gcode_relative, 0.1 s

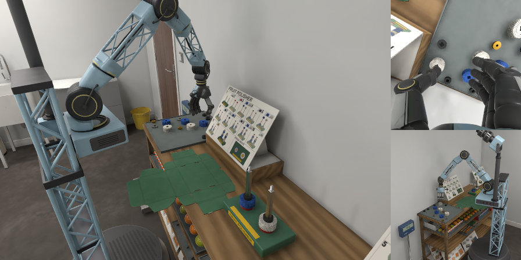R 709 93 148, -1 0 -100, -25 97 0, 68, tips 0 -47 176, 30 45 178, 0 45 178, -30 45 178. Base. Camera -86 -1053 740, 48 75 -45, 83 -56 -5

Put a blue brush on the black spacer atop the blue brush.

G91 G1 X12.6 Y17.2 Z-10.4 A0.0 B0.0 C0.6 S68.8
